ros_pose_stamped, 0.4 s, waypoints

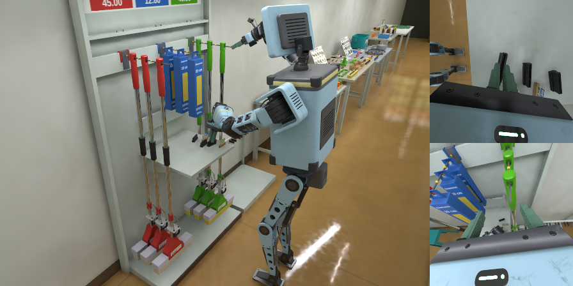R 448 -134 632, 85 10 -52, 11 -99 0, 76. L 509 32 71, 8 34 -94, 98 -21 0, 8. Base. Camera -477 1463 961, 49 -74 -46, -83 -56 0
right_pose: {position: {x: 0.4482, y: -0.1335, z: 0.6325}, orientation: {x: -0.872, y: -0.047, z: -0.487, w: 0.028}}
right_gripper: {position: 0.0764}
left_pose: {position: {x: 0.5094, y: 0.0324, z: 0.0710}, orientation: {x: -0.767, y: -0.617, z: -0.138, w: 0.109}}
left_gripper: {position: 0.0080}
base: {forward: 0.0000, left: 0.0000, turn_left: 0.000}

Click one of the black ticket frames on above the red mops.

right_pose: {position: {x: 0.4483, y: -0.1334, z: 0.6324}, orientation: {x: -0.872, y: -0.047, z: -0.487, w: 0.028}}
left_pose: {position: {x: 0.5165, y: 0.0518, z: 0.0424}, orientation: {x: -0.809, y: -0.559, z: -0.152, w: 0.103}}
left_gripper: {position: 0.0064}
base: {forward: 0.0000, left: -0.0003, turn_left: 0.000}
